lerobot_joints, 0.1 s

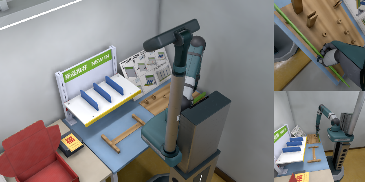R joints 58 54 109 17 -69, 254 -361 32, -59 -11 -80, 78 15 -60, 0, tips 19 58 115, 23 61 91, 5 63 96. Torso joints 706. Base. Camera -626 809 1466, 58 -45 -68, -62 -79 0
{"j1.pos": 58.0, "j2.pos": 53.6, "j3.pos": 109.3, "j4.pos": 17.2, "j5.pos": -68.7, "grip.pos": 0, "thumb_x.pos": 19.1, "thumb_y.pos": 58.1, "thumb_z.pos": 115.2, "index_x.pos": 22.6, "index_y.pos": 61.4, "index_z.pos": 90.7, "middle_x.pos": 4.7, "middle_y.pos": 62.8, "middle_z.pos": 95.7, "t1.pos": 706.0, "forward.pos": 0.0, "left.pos": 0.0, "turn_left.pos": 0.0}

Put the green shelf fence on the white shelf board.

{"j1.pos": 57.9, "j2.pos": 52.4, "j3.pos": 109.9, "j4.pos": 17.8, "j5.pos": -68.6, "grip.pos": 0, "thumb_x.pos": 20.1, "thumb_y.pos": 65.1, "thumb_z.pos": 110.5, "index_x.pos": 22.5, "index_y.pos": 60.4, "index_z.pos": 91.6, "middle_x.pos": 4.7, "middle_y.pos": 62.3, "middle_z.pos": 96.3, "t1.pos": 706.1, "forward.pos": 0.0, "left.pos": 0.0, "turn_left.pos": 0.0}
